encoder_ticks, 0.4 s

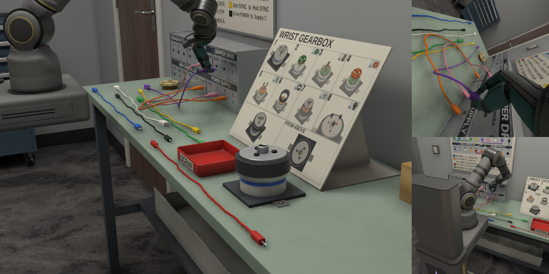R joints 28 39 20 91 -140 -52 47, 547 16 932, 31 4 -95, 1 100 5, 5, tips 11 26 105, 14 49 105, 6 38 53. Torso joints 567. Base. Camera -57 -1496 1224, 35 89 -30, 93 -38 -4
2366,2492,2277,3081,453,1460,2579,5,11,26,105,14,49,105,6,38,53,567,0,0,2048

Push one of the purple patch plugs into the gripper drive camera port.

2347,2522,2267,3031,442,1448,2594,0,15,39,101,15,37,100,6,38,53,567,0,0,2048
